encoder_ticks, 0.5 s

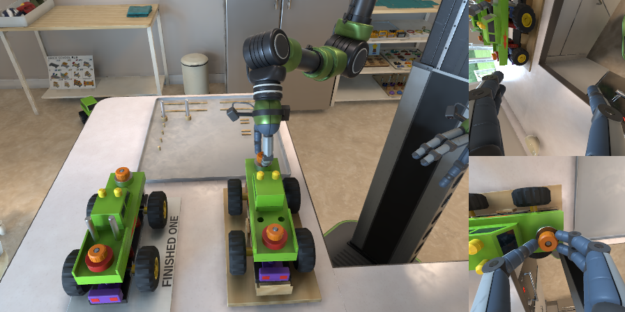R joints -5 8 106 27 -88 136, 533 -139 1085, -3 -4 -100, -59 -80 5, 26, tips 0 -21 143, 12 21 145, -12 22 146. L joints -21 -40 145 0 -100 1, 298 141 1100, 65 -24 -72, -68 25 -69, 126, tips 0 75 145, 12 -74 147, -12 -74 147. Torso joints 831. Base. Camera 965 287 1567, -49 -61 -63, -78 63 0
1996,2140,3253,2357,1049,3598,26,0,-21,143,12,21,145,-12,22,146,1813,1589,3692,2046,909,2055,126,0,75,145,12,-74,147,-12,-74,147,831,0,0,2048

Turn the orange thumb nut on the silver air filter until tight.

2019,2204,3168,2507,814,3216,19,0,-14,142,12,17,145,-12,15,145,1813,1588,3693,2046,909,2055,126,0,75,145,12,-74,147,-12,-74,147,831,0,0,2048
